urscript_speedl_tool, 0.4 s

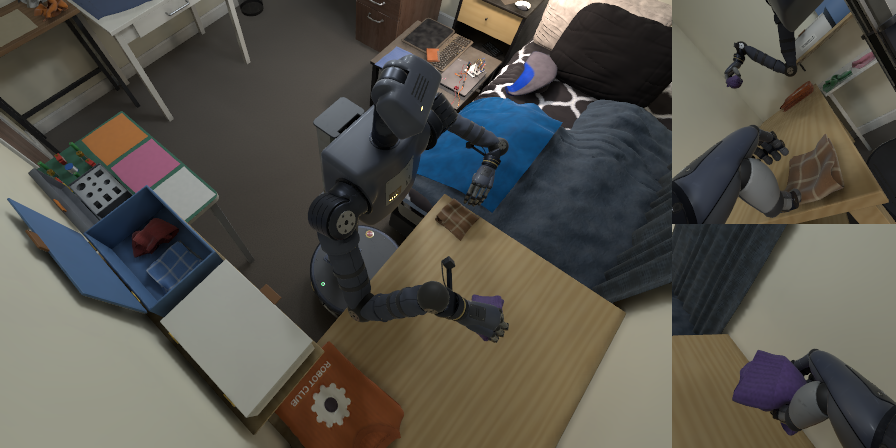R 368 965 178, 36 93 -10, 90 -37 -25, 21, tips 15 28 125, 21 64 126, 4 64 125, -13 59 122, -28 61 109. L 494 1249 720, -24 87 -43, 42 49 76, 50, tips 15 -14 124, 21 -79 126, 4 -79 125, -12 -80 122, -28 -82 109. Base. Camera 1310, -3 90 44, 100 3 0

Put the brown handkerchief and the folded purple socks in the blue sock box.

speedl(in_tool([0.002, 0.011, -0.012, 0.00, 0.00, 0.03]), a=5) # right
rq_move(237) # right
set_thumb([0.000, 0.000, 0.000]) # right
set_index([0.000, 0.000, 0.000]) # right
set_middle([0.000, 0.000, 0.000]) # right
set_ring([0.000, 0.000, 0.000]) # right
set_little([0.000, 0.000, 0.000]) # right
speedl(in_tool([0.007, 0.017, 0.018, 0.02, 0.02, 0.04]), a=5) # left
rq_move(122) # left
set_thumb([0.000, 0.000, 0.000]) # left
set_index([0.000, 0.000, 0.000]) # left
set_middle([0.000, 0.000, 0.000]) # left
set_ring([0.000, 0.000, 0.000]) # left
set_little([0.000, 0.000, 0.000]) # left
set_base([0.000, 0.000, 0.000])
